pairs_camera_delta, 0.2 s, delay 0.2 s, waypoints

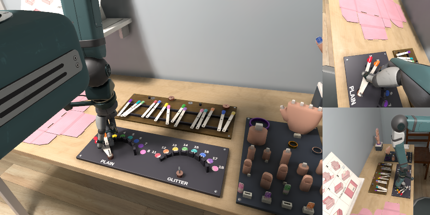R -143 105 660, 23 96 13, -14 -10 99, 0, tips 55 46 116, 21 46 120, 5 40 64. Base. Camera 1273, -9 -82 -56

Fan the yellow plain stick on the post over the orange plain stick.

position x=+2 y=-16 z=-7 rotation rx=+0.0 ry=-0.1 rz=+0.1 thumb thumb_x=-1 thumb_y=+0 thumb_z=+0 index index_x=+0 index_y=+0 index_z=+0 middle middle_x=+0 middle_y=+0 middle_z=+0 | base forward=+0 left=+0 turn_left=+0.1
